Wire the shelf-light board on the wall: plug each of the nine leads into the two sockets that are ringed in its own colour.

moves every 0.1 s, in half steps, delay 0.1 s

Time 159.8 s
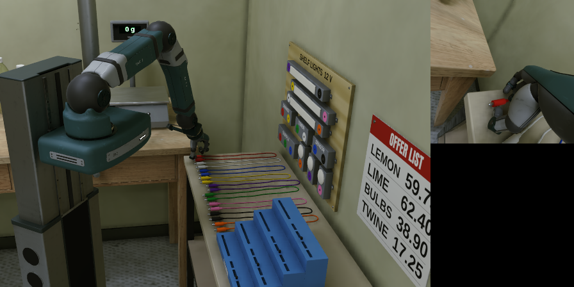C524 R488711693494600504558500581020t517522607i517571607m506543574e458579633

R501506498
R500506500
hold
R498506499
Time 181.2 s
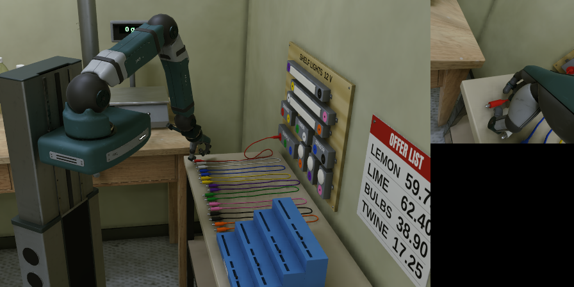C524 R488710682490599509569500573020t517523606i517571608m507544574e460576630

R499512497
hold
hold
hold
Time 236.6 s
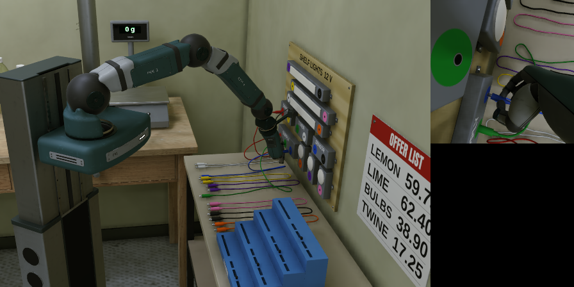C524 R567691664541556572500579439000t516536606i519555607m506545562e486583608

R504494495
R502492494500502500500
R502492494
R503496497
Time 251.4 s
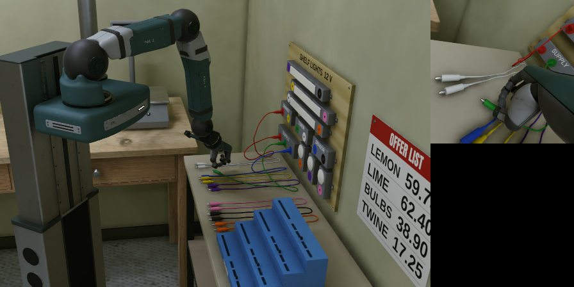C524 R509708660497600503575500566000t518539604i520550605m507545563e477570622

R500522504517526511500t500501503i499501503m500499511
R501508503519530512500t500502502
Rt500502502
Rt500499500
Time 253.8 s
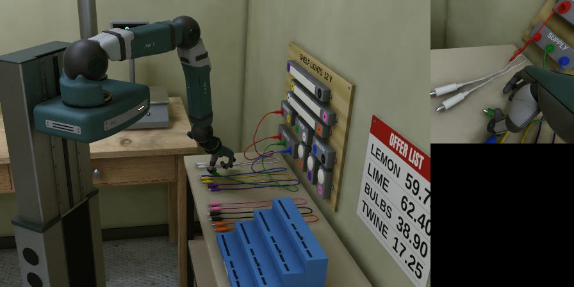C524 R509710661491599514585500553023t517520606i517572608m507544574e477573622

Rt500501501
Ri500497500
R497492497504504501500t500505500
R494474493507510503500t499501500i500499499
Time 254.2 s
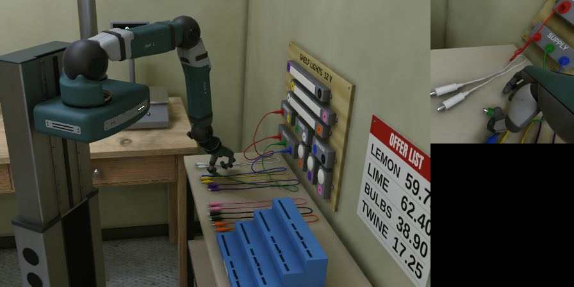C524 R509710661491599514585500552020t517522607i517569608m507544574e477572622

R488472487517522507500t500504499i501497499m500500499
R480484479526532510500t500506498i501494497m500500497
R480502481524530510500t500501500i500500501m500500501
R486514488517520507500t500502500i500498500m500500501
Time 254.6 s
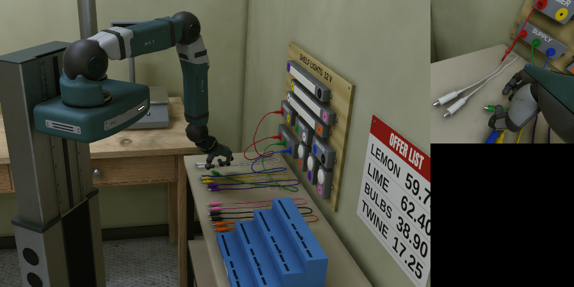C524 R505706658489595530593499536013t517527605i518565606m507544572e478570621

R494514493509510504500t500499501i499503501m500500502
R497506497
hold
hold
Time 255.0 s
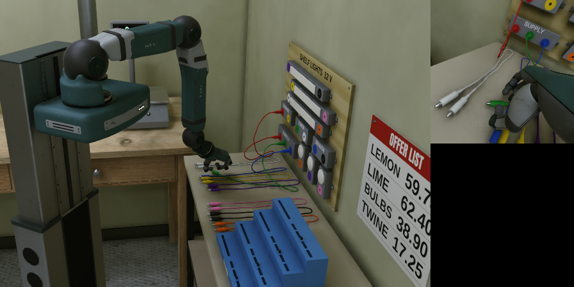C524 R505708657489593534595500531015t517526606i517568607m507544574e478572621

R504514501
R505528504499500502500
R503528503
R502516501
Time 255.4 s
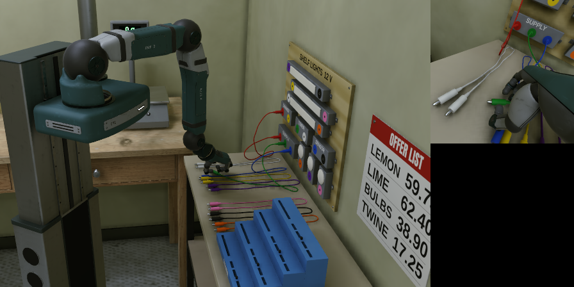C524 R505712658488593534595500531015t517526606i517568607m507544574e478576622

R501508498
hold
hold
hold
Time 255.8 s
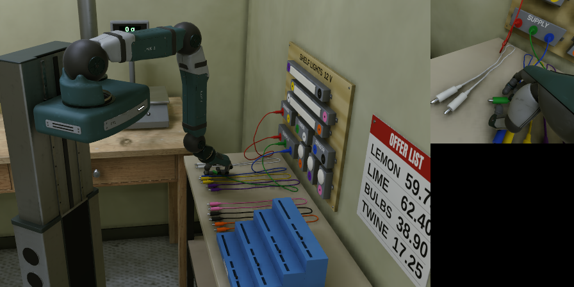C524 R505713658489593534595500531015t517526606i517568607m507544574e478577622

hold
Rt500501500i500499500
Rt500505500i500495500
hold
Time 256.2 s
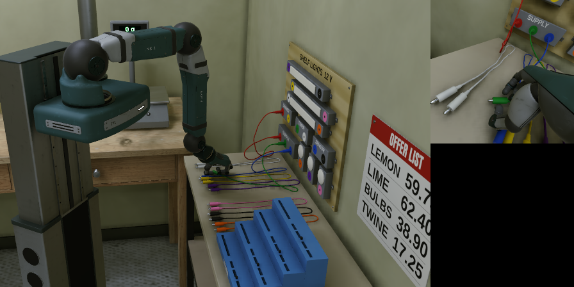C524 R505713658489593534595500531013t517527606i517567607m507544574e478577622

Ri500495500
Ri500495500
Rt500501500
Rt500497500i501495500
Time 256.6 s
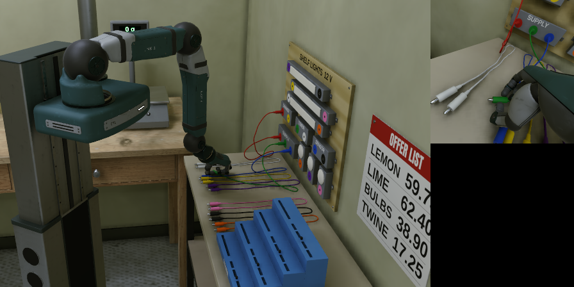C524 R505713658489593534595500531006t517531606i518561608m507544574e478577622

Rt500496500i501495500
Ri501495500
Ri500495500
Ri500495500
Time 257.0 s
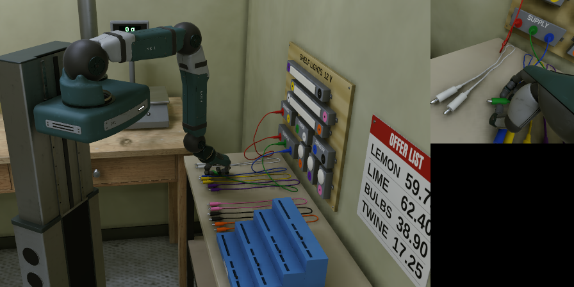C524 R505713658489593534595500531007t517527606i519556608m507544574e478577622

Ri500495500
Rt500504499i500498498m500500499
Rt501508498i501496497m500500497
Rt501508497i501496496
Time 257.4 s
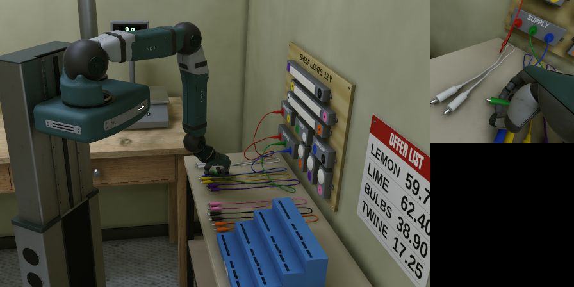C524 R505713658489593534595500531004t518530606i519553607m507544573e478577622

Rt500508497i501493497m500500497
Ri502492496m500500497
Rm500500497
Rm500500497
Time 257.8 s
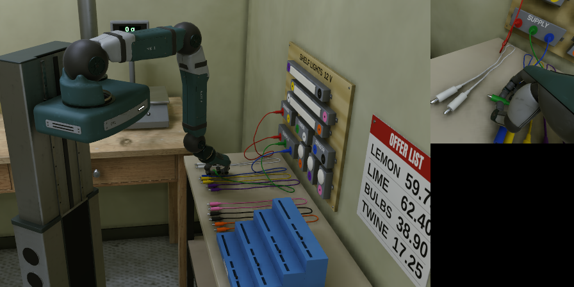C524 R505713658489593534595500531001t518533607i521554608m507544569e478577622

hold
Rt500505496i499491495m500500497
hold
hold
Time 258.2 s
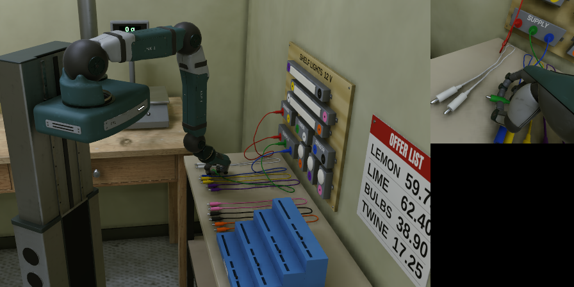C524 R505713658489593534595500531000t518533607i526553608m507544566e478577622

Rm500501497
hold
Rt502505496i495491495
Rt502507495i495490494
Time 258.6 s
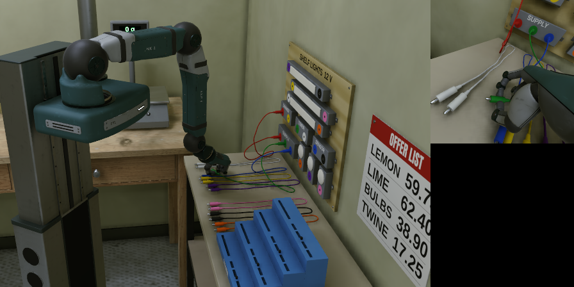C524 R505713658489593534595500531001t518533607i525553608m507545563e478577622

R499492497506506500500
R500484496514514502500i500490494
R499486491525524503500t500506496i501490495
R498494488535532505500
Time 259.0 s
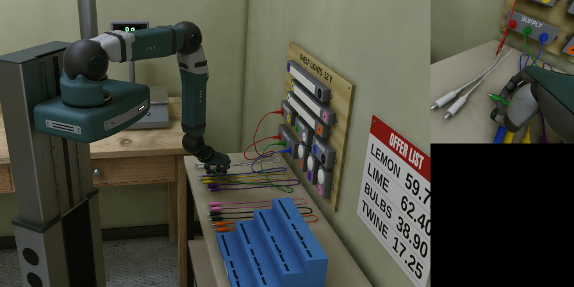C524 R505711657491590543597499522001t520534607i519554608m507545563e479577621

R497502490535530505500
R499506497528522505500
R500510506523516503500
R499512513521510502500
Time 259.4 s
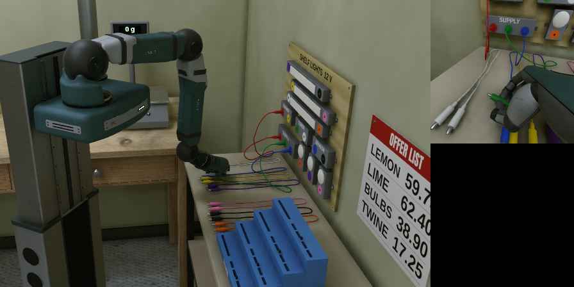C524 R505711658496578562600500505001t520533607i519554609m507545563e479584621

R499512513517508500500
R501508509515506500500
R500506504509504499500
R501502503504502500500
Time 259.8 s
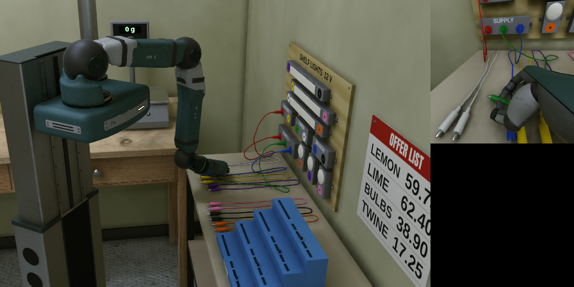C524 R506712660499571570600500501001t520533607i519554609m507545563e478589621

hold
hold
hold
Rt499512492i503484489m500500501
Rt500519487i505478482
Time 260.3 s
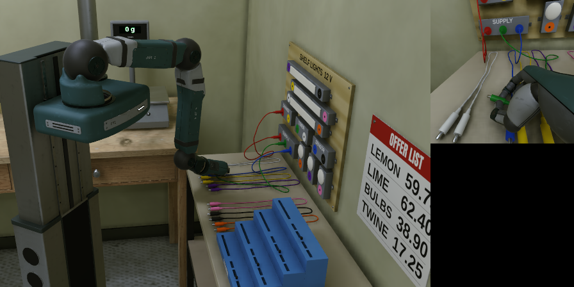C524 R506712660500571571600500501001t520533607i519554609m507545563e478589621

Rt501521485i506477480
Rt501523484i506475479
Rm500500499
Rt501523484
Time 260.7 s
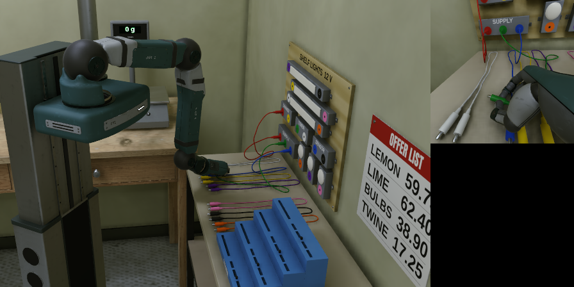C524 R506712660500571571600500501000t520534607i519554609m507545563e478589621

R500498500
R499476502501502503500
R499454502506506507500
R496448505516516519500
R493458508526526532500
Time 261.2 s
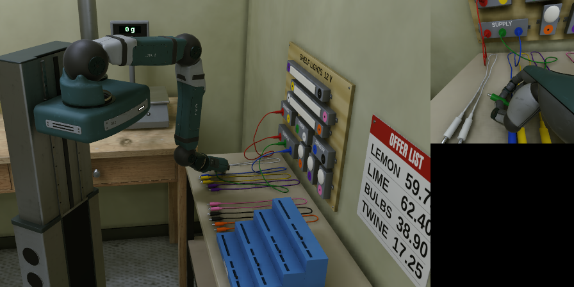C524 R506706660499569573600504498000t520534607i519554609m507545563e478582622

R491466511531534541500
R488470513534536544500
R488472513533538546500
R488468514531538545500
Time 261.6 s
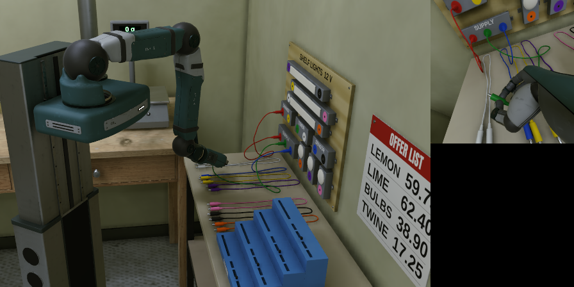C524 R503699663501551586591535479000t520534607i519554609m507545563e476576624

R484452519530536544500
R480432524527532541500
R475416531521524532500
R472406536517516526500
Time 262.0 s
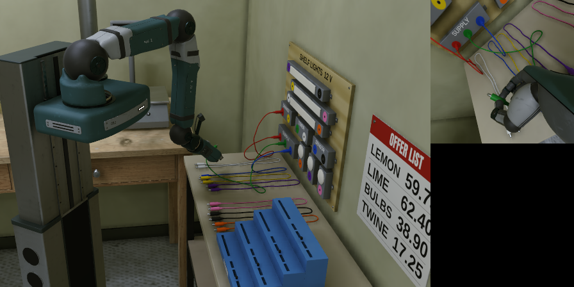C524 R500687667510534593569565469000t520534607i519554609m507545563e471562626

R472402538513512522500
R478400534511512522500
R503404520506516522500
R533414503502522522500
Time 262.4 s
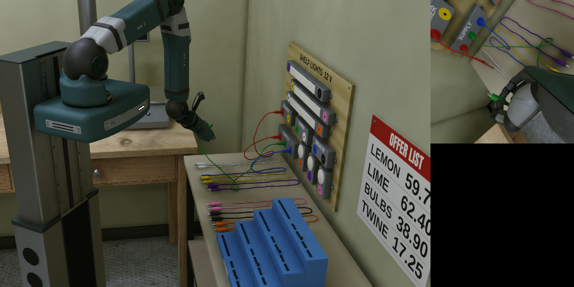C524 R496667674514528595554578469000t520534607i519554609m507545563e462541623

R569444478494526519500t500523484
R594478458490524515500
R607500448487524512500
R611506443487522512500
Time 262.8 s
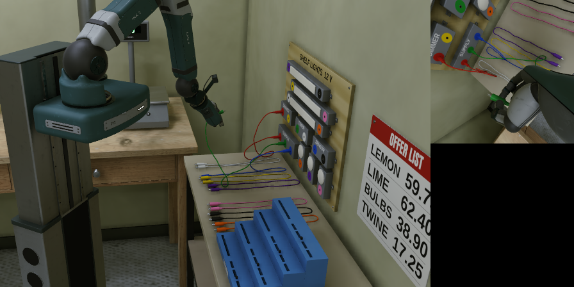C524 R511657669526534590538582458000t519534607i519554609m507545563e466533613

R611506439487522512500
R609506438487520512500
R610508441489520511500
R609508443491518511500
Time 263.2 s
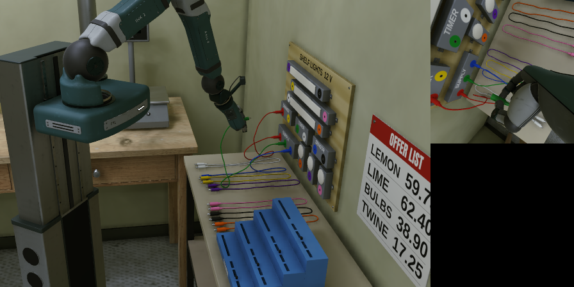C524 R534659657536545582523581445000t519534607i519554609m507545563e474536606

R603508453492516510500
R594508469494512509500
R581512485496508505500
R570514498499506502500
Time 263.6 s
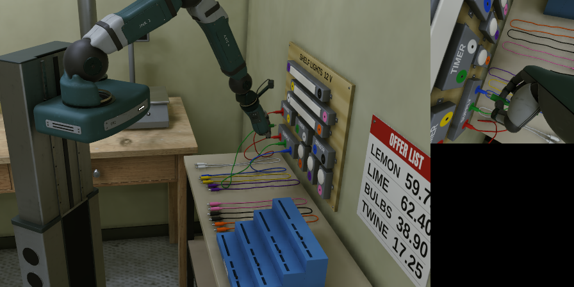C524 R554661650540552575512579439000t519534607i519554609m507545563e482543602

R553510502
R536506502501502498500
R518502499
hold
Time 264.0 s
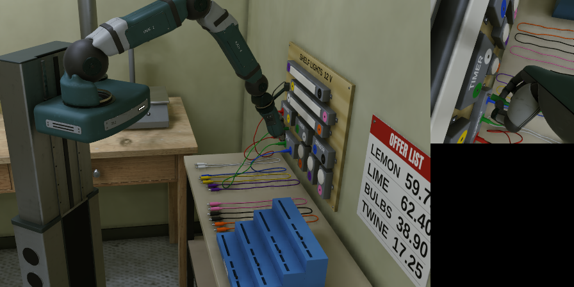C524 R564663651542552574511578439000t519534607i519554609m507545563e485549602

hold
R500500500
R502500501499500502500
R510500502494494504500
R520500504489488506500t499522484i506475478
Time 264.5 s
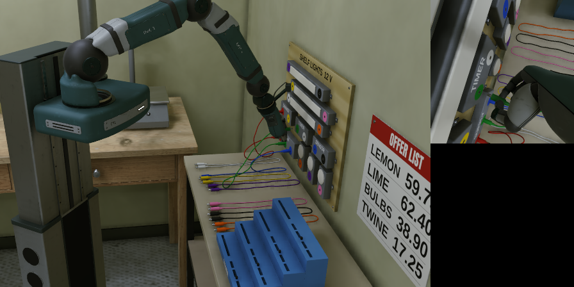C524 R565664651542553574510578439000t519534607i519554609m507545563e485549602

R520502504491490505500
R516502504
R512500503
R511498500
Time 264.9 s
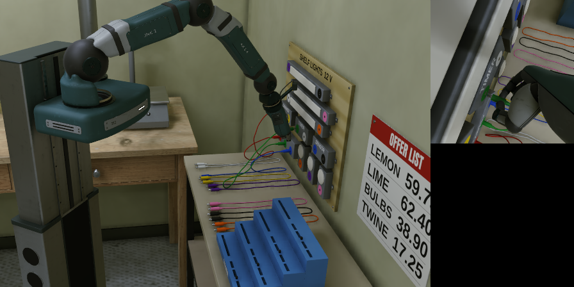C524 R569664651536557573512575435000t516534607i519554609m507545563e487552602

R507500499
R506498500
R507496499500502500500
R508494497
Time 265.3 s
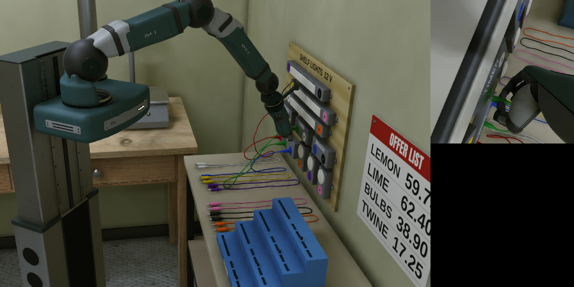C524 R569664651536558573511575435000t515535607i519554609m507545563e487553601

R508494497
R508492497
R504496500
R501500503
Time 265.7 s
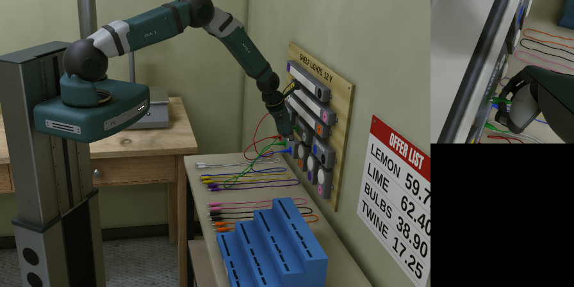C524 R570663651537558573511575435000t512535607i519553609m507545563e487553601

Rt508520486i505477481
Rt507516489i504480484m500501499
Rt507512492i503483488m500501498
Rt507509494i503486491
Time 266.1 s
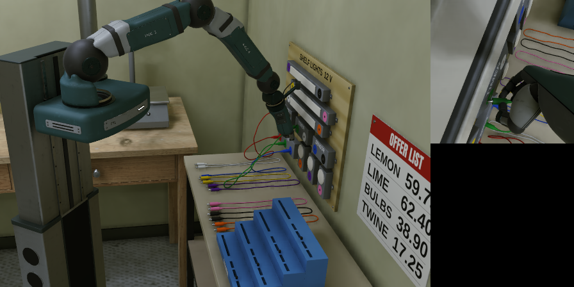C524 R570663651537558573511575435000t512535607i519553609m507545562e487553601

R498500499i503485490
R490500498t507512492i504483488m500500501
R482500497t506515490i504481486
R484500498i504482487
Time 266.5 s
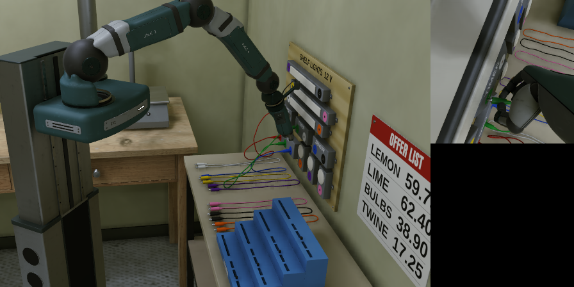C524 R569663651537557573511575435001t516533607i519553609m507546561e487551601

Rt502511493i503485490
hold
Ri503486490
R500500500499502502500t502511493
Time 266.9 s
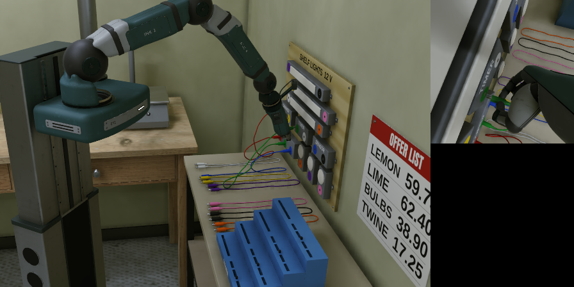C524 R568663650537557573511575435001t516533607i519553609m507546562e486551601

R499502504504512506500
R497506507510524508500
R497506507510526508500
R500504506508522507500
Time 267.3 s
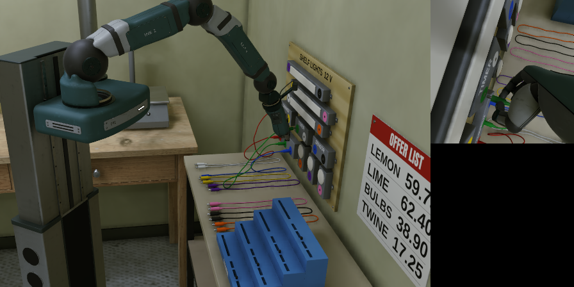C524 R567664651542556571501578438001t517533607i519553609m507546562e486552602

R503502503
R507502503501504503500
R510500502
R513500501
